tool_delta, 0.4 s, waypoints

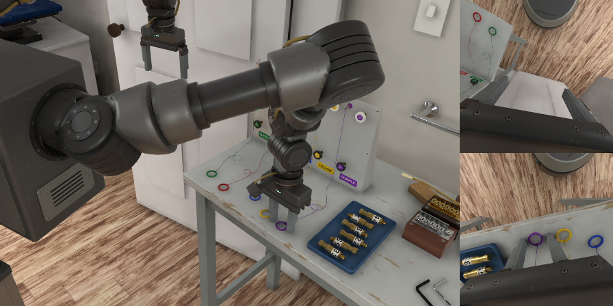R 128 724 750, 0 100 0, -70 0 71, 41. L -171 513 1120, 0 100 0, -87 0 49, 110. Camera 739, 1 58 82, 100 -1 0

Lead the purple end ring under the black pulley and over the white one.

R500500503500500500500 L501501500
